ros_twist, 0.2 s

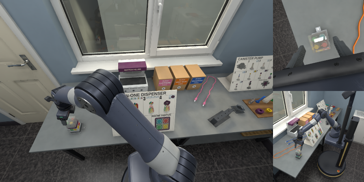R 385 529 163, 1 33 -94, 100 -2 1, 74. Base. Head -6 49. Camera 18 147 774, 66 -7 -75, -10 -99 0

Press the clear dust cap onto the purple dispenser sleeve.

twist: {linear: {x: 0.001, y: -0.001, z: 0.021}, angular: {x: 0.00, y: 0.00, z: 0.00}}
gripper: {position: 0.074}
cmd_vel: {linear: {x: 0.000, y: 0.000}, angular: {z: 0.00}}
head: {pan: 0.00, tilt: 0.00}
